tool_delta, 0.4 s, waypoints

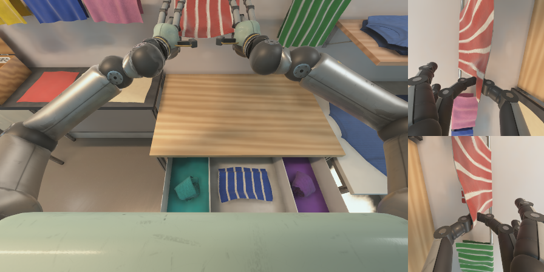R 104 246 584, -20 14 97, -1 -99 14, 0, tips 0 -7 143, 23 78 145, 0 5 144, -23 78 145. L -87 252 580, 21 14 97, 0 99 -15, 0, tips 0 9 143, 23 -78 145, 0 -5 144, -23 -78 145. Base. Head 0 57. Camera 1450, 0 85 53, 100 0 0

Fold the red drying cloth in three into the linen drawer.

R500501499500500500500t500524485i500500500m500465473r500500500 L500499499t500474484i500499500m500535474r500500500 B398439500 E500500
